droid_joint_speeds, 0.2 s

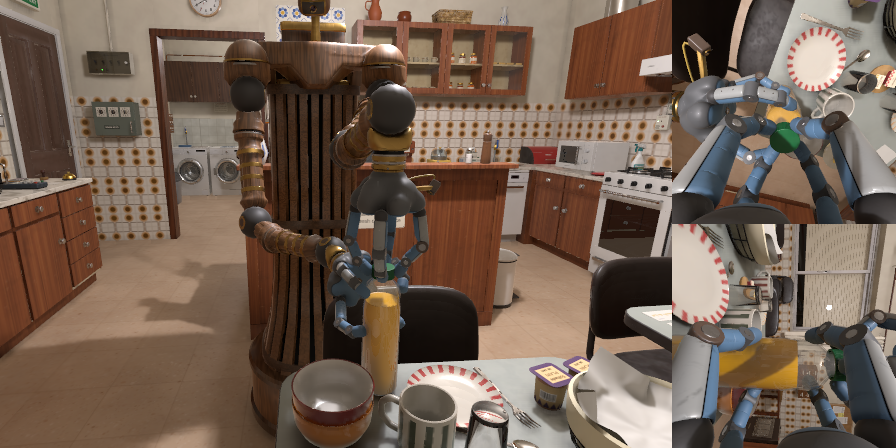R joints 2 16 -35 83 -52 -22 106, 865 61 885, 97 24 -8, 22 -68 70, 91, tips 0 -55 178, 53 0 178, 0 55 178, -57 0 177. L joints -30 65 42 54 -39 -107 -118, 868 63 968, 1 0 -100, 40 92 0, 35, tips 0 26 178, 25 -4 177, -7 -28 178, -30 2 179. Torso joints 349. Camera 1525 -112 1222, -96 12 -25, 12 99 1

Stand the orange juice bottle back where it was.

[0.00, 0.00, 0.00, 0.00, 0.00, 0.00, 0.00, 0.61, 0.000, 0.000, 0.000, 0.000, 0.000, 0.000, 0.000, 0.000, 0.000, 0.000, 0.000, 0.000, 0.01, -0.01, -0.02, 0.00, 0.03, -0.01, -0.13, 0.90, 0.000, 0.000, 0.000, 0.000, 0.000, 0.000, 0.000, 0.000, 0.000, 0.000, -0.006, 0.000, 0.000]
